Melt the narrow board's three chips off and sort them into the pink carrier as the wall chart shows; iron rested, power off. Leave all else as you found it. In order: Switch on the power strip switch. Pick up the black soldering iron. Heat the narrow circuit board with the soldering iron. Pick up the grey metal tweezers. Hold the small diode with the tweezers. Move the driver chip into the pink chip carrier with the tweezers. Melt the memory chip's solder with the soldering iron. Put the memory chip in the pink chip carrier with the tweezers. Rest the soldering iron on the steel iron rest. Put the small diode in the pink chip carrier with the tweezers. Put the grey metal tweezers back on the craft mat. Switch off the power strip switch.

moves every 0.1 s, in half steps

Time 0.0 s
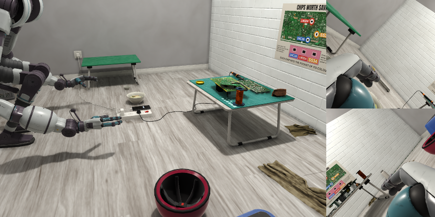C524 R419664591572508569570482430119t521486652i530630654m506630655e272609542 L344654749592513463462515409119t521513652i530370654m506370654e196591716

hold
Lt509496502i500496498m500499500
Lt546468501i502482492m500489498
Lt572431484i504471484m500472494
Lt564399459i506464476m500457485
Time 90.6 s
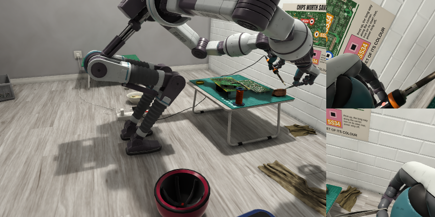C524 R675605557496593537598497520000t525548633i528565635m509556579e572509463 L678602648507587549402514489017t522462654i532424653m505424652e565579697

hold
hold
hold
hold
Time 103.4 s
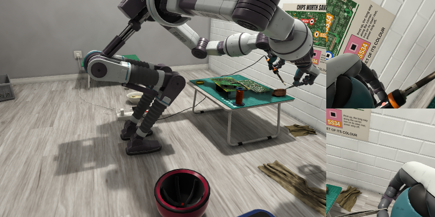C524 R675605557496593537598497520000t524548633i528565635m509556579e572509463 L678602648507587549402514489017t522462654i532424653m505424652e565579697

hold
hold
Rt502507497
hold
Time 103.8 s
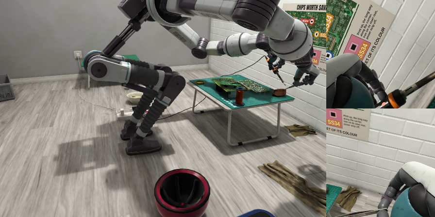C524 R675605557496593537598497520000t524548633i528565635m509556579e572509463 L678602648507587549402514489017t522462654i532424653m505424652e565579697

hold
hold
hold
hold
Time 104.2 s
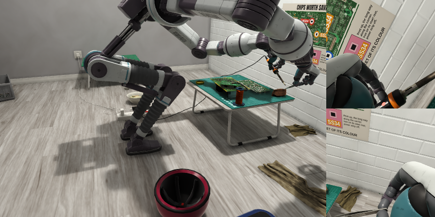C524 R675605557496593537598497520000t524548633i528565635m509556579e572509463 L678602648507587549402514489017t522462654i532424653m505424652e565579697

hold
hold
hold
hold
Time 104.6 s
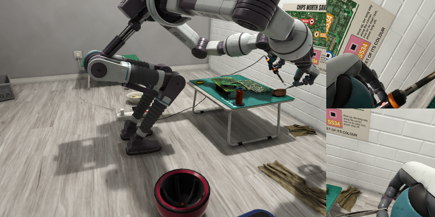C524 R675605557496593537598497520000t524548633i528565635m509556579e572509463 L678602648507587549402514489017t522462654i532424653m505424652e565579697

hold
hold
hold
hold
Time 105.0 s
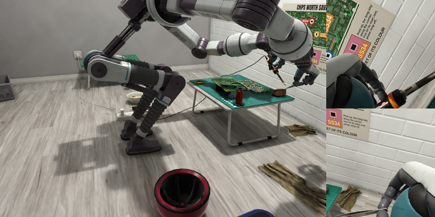C524 R675605557496593537598497520000t524548633i528565635m509556579e572509463 L678602648507587549402514489017t522462654i532424653m505424652e565579697

hold
hold
hold
hold
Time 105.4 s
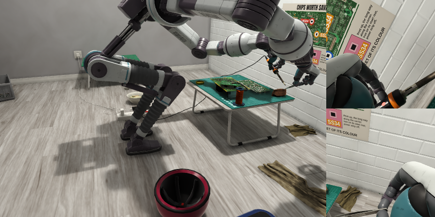C524 R675605557496593537598497520000t524548633i528565635m509556579e572509463 L678602648507587549402514489017t522462654i532424653m505424652e565579697

hold
hold
hold
hold
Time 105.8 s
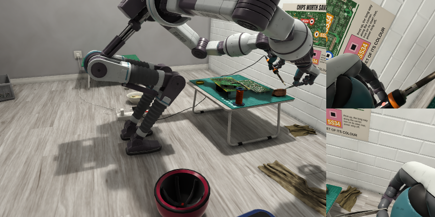C524 R675605557496593537598497520000t524548633i528565635m509556579e572509463 L678602648507587549402514489017t522462654i532424653m505424652e565579697

hold
hold
hold
hold
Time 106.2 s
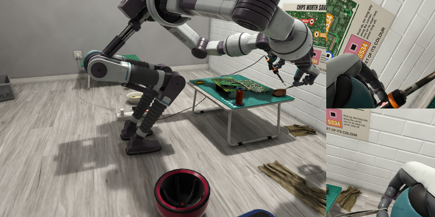C524 R675605557496593537598497520000t524548633i528565635m509556579e572509463 L678602648507587549402514489017t522462654i532424653m505424652e565579697

hold
hold
hold
hold
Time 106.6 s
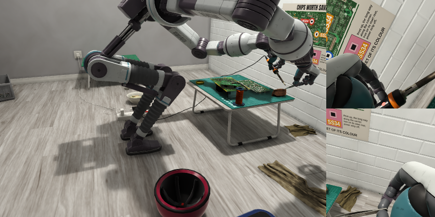C524 R675605557496593537598497520000t524548633i528565635m509556579e572509463 L678602648507587549402514489017t522462654i532424653m505424652e565579697

hold
hold
hold
hold
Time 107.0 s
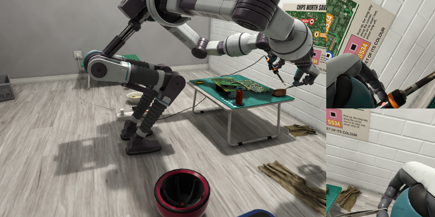C524 R675605557496593537598497520000t524548633i528565635m509556579e572509463 L678602648507587549402514489017t522462654i532424653m505424652e565579697

hold
hold
hold
hold
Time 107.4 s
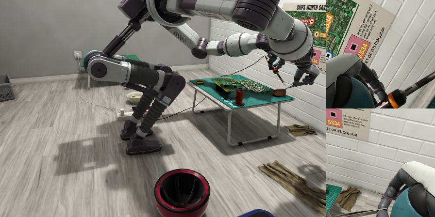C524 R675605557496593537598497520000t524548633i528565635m509556579e572509463 L678602648507587549402514489017t522462654i532424653m505424652e565579697

hold
hold
hold
hold
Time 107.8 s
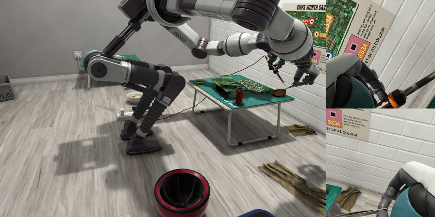C524 R675605557496593537598497520000t524548633i528565635m509556579e572509463 L678602648507587549402514489017t522462654i532424653m505424652e565579697

hold
hold
hold
hold
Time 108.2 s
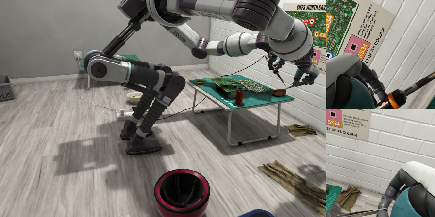C524 R675605557496593537598497520000t524548633i528565635m509556579e572509463 L678602648507587549402514489017t522462654i532424653m505424652e565579697

hold
hold
hold
hold
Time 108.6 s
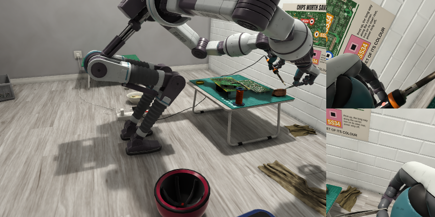C524 R675605557496593537598497520000t524548633i528565635m509556579e572509463 L678602648507587549402514489017t522462654i532424653m505424652e565579697

hold
hold
hold
hold
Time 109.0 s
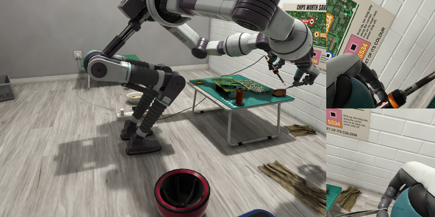C524 R675605557496593537598497520000t524548633i528565635m509556579e572509463 L678602648507587549402514489017t522462654i532424653m505424652e565579697

hold
hold
hold
hold
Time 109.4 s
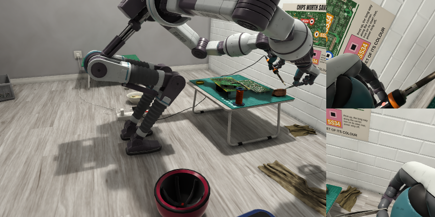C524 R675605557496593537598497520000t524548633i528565635m509556579e572509463 L678602648507587549402514489017t522462654i532424653m505424652e565579697

hold
hold
hold
hold
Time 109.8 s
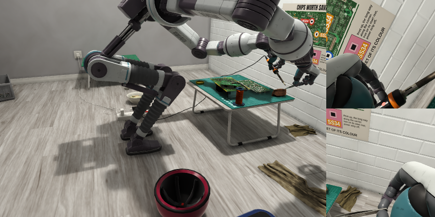C524 R675605557496593537598497520000t524548633i528565635m509556579e572509463 L678602648507587549402514489017t522462654i532424653m505424652e565579697

hold
hold
hold
hold
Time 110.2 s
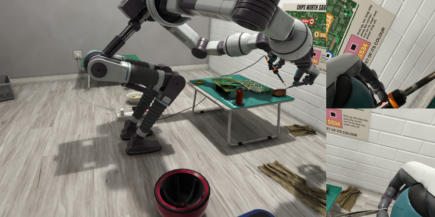C524 R675605557496593537598497520000t524548633i528565635m509556579e572509463 L678602648507587549402514489017t522462654i532424653m505424652e565579697

hold
hold
hold
hold
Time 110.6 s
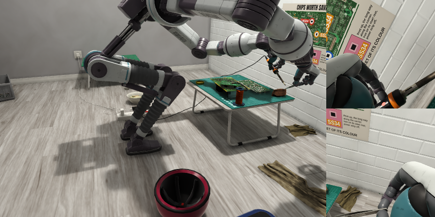C524 R675605557496593537598497520000t524548633i528565635m509556579e572509463 L678602648507587549402514489017t522462654i532424653m505424652e565579697

hold
hold
hold
hold
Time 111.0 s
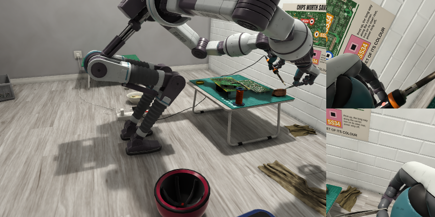C524 R675605557496593537598497520000t524548633i528565635m509556579e572509463 L678602648507587549402514489017t522462654i532424653m505424652e565579697

hold
hold
hold
hold
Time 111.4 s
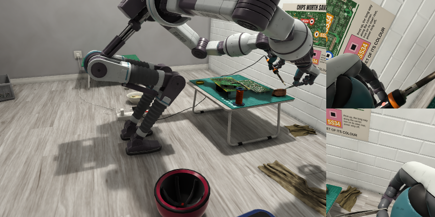C524 R675605557496593537598497520000t524548633i528565635m509556579e572509463 L678602648507587549402514489017t522462654i532424653m505424652e565579697

hold
hold
hold
hold
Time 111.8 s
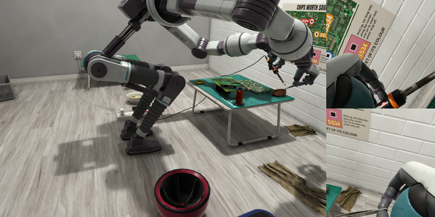C524 R675605557496593537598497520000t524548633i528565635m509556579e572509463 L678602648507587549402514489017t522462654i532424653m505424652e565579697

hold
hold
hold
hold
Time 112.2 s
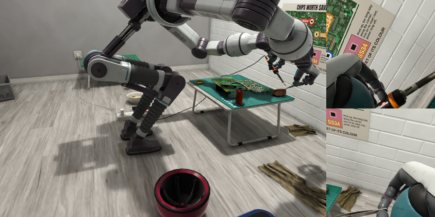C524 R675605557496593537598497520000t524548633i528565635m509556579e572509463 L678602648507587549402514489017t522462654i532424653m505424652e565579697

hold
hold
hold
hold
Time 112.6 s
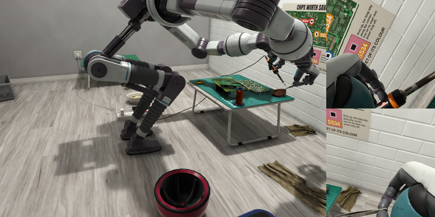C524 R675605557496593537598497520000t524548633i528565635m509556579e572509463 L678602648507587549402514489017t522462654i532424653m505424652e565579697

hold
hold
hold
hold
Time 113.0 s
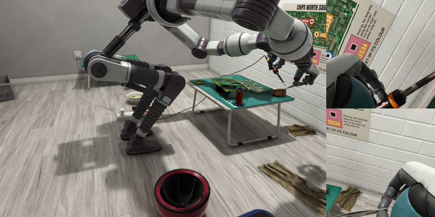C524 R675605557496593537598497520000t524548633i528565635m509556579e572509463 L678602648507587549402514489017t522462654i532424653m505424652e565579697

hold
hold
hold
hold
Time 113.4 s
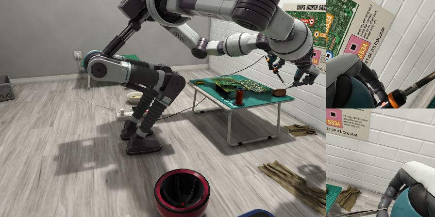C524 R675605557496593537598497520000t524548633i528565635m509556579e572509463 L678602648507587549402514489017t522462654i532424653m505424652e565579697

hold
hold
hold
hold
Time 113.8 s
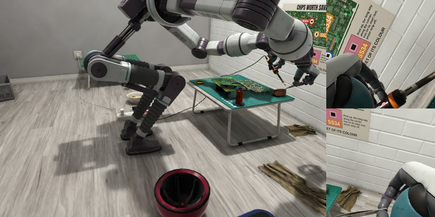C524 R675605557496593537598497520000t524548633i528565635m509556579e572509463 L678602648507587549402514489017t522462654i532424653m505424652e565579697

hold
hold
hold
hold
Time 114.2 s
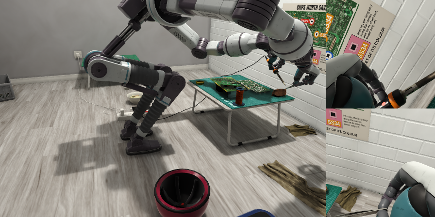C524 R675605557496593537598497520000t524548633i528565635m509556579e572509463 L678602648507587549402514489017t522462654i532424653m505424652e565579697

hold
hold
hold
hold
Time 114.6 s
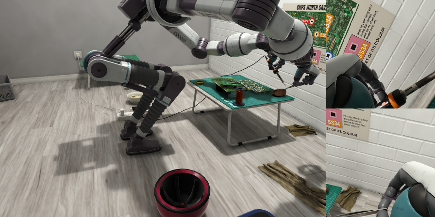C524 R675605557496593537598497520000t524548633i528565635m509556579e572509463 L678602648507587549402514489017t522462654i532424653m505424652e565579697

hold
hold
hold
hold
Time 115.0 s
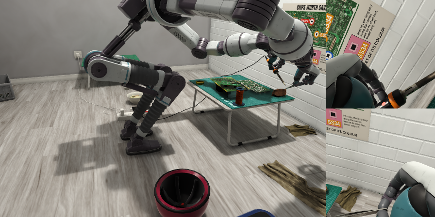C524 R675605557496593537598497520000t524548633i528565635m509556579e572509463 L678602648507587549402514489017t522462654i532424653m505424652e565579697

hold
hold
hold
hold
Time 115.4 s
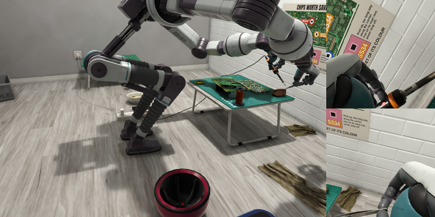C524 R675605557496593537598497520000t524548633i528565635m509556579e572509463 L678602648507587549402514489017t522462654i532424653m505424652e565579697

hold
hold
hold
hold
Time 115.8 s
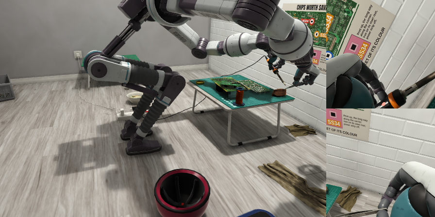C524 R675605557496593537598497520000t524548633i528565635m509556579e572509463 L678602648507587549402514489017t522462654i532424653m505424652e565579697

hold
hold
hold
hold
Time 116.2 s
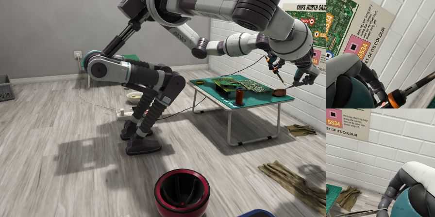C524 R675605557496593537598497520000t524548633i528565635m509556579e572509463 L678602648507587549402514489017t522462654i532424653m505424652e565579697

hold
hold
hold
hold
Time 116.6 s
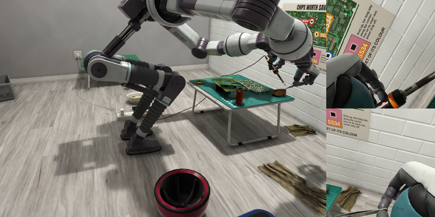C524 R675605557496593537598497520000t524548633i528565635m509556579e572509463 L678602648507587549402514489017t522462654i532424653m505424652e565579697

hold
hold
hold
hold
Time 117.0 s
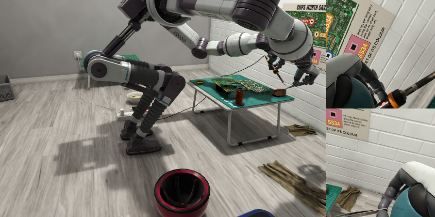C524 R675605557496593537598497520000t524548633i528565635m509556579e572509463 L678602648507587549402514489017t522462654i532424653m505424652e565579697

hold
hold
hold
hold
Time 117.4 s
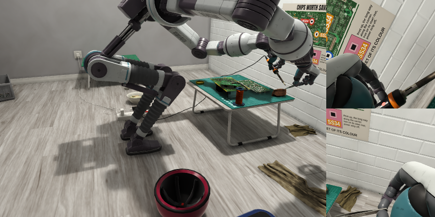C524 R675605557496593537598497520000t524548633i528565635m509556579e572509463 L678602648507587549402514489017t522462654i532424653m505424652e565579697

hold
hold
hold
hold
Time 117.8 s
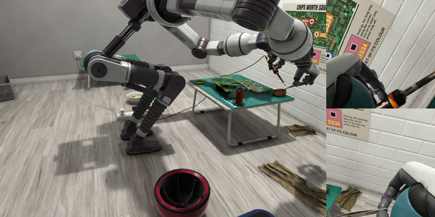C524 R675605557496593537598497520000t524548633i528565635m509556579e572509463 L678602648507587549402514489017t522462654i532424653m505424652e565579697

hold
hold
hold
hold
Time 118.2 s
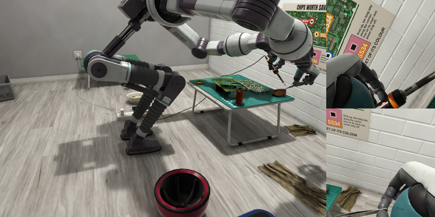C524 R675605557496593537598497520000t524548633i528565635m509556579e572509463 L678602648507587549402514489017t522462654i532424653m505424652e565579697

hold
hold
hold
hold
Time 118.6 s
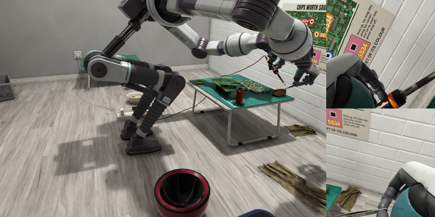C524 R675605557496593537598497520000t524548633i528565635m509556579e572509463 L678602648507587549402514489017t522462654i532424653m505424652e565579697

hold
hold
hold
hold
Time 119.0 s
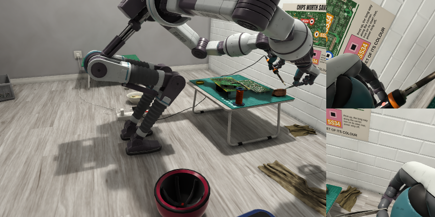C524 R675605557496593537598497520000t524548633i528565635m509556579e572509463 L678602648507587549402514489017t522462654i532424653m505424652e565579697

hold
hold
hold
hold
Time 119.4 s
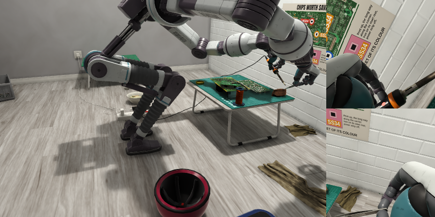C524 R675605557496593537598497520000t524548633i528565635m509556579e572509463 L678602648507587549402514489017t522462654i532424653m505424652e565579697

hold
hold
hold
hold
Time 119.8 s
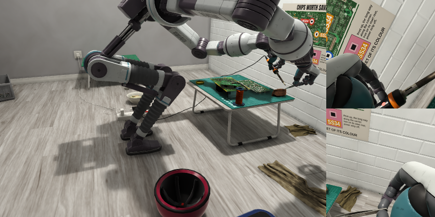C524 R675605557496593537598497520000t524548633i528565635m509556579e572509463 L678602648507587549402514489017t522462654i532424653m505424652e565579697

hold
hold
hold
hold
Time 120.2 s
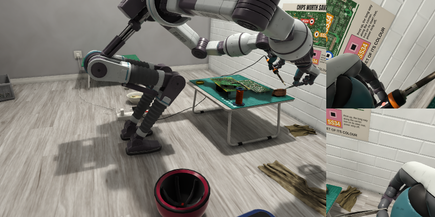C524 R675605557496593537598497520000t524548633i528565635m509556579e572509463 L678602648507587549402514489017t522462654i532424653m505424652e565579697

hold
hold
hold
hold
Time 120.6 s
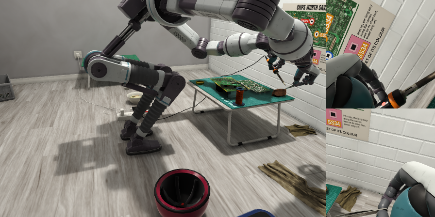C524 R675605557496593537598497520000t524548633i528565635m509556579e572509463 L678602648507587549402514489017t522462654i532424653m505424652e565579697

hold
hold
hold
hold
